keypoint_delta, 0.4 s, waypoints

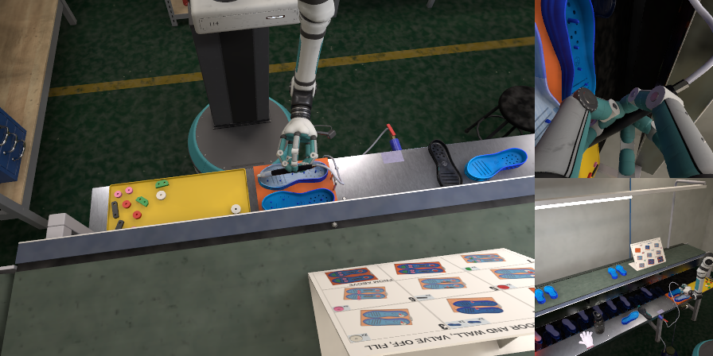R 81 909 467, -9 29 -95, -72 -68 -14, 16, tips 0 -10 139, 11 -10 141, 9 16 143, -7 18 144, -11 -10 142. Base. Camera 1035, 0 90 43, 100 0 0

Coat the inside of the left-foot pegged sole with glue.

R543493526488487497508513503t500508494i490527487m496468478r499466479l511518490 B500500500
